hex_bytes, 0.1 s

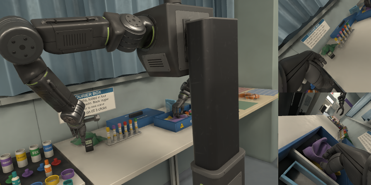R 225 433 1299, -3 100 -3, -79 -4 -61, 0, tips 14 36 102, 19 49 105, 3 49 104, -10 45 103, -23 46 92. L -267 326 804, -4 98 17, 28 18 -94, 45, tips 12 -10 104, 18 -68 105, 3 -68 105, -11 -69 102, -23 -71 92. Base. Camera 473, -2 19 98, 99 10 0

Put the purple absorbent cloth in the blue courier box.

7FC809807800800800FFF8008008008008008008008008007FF7F38048008008008008008008008008006EF800800800800800800800800800800800800800800800800800800
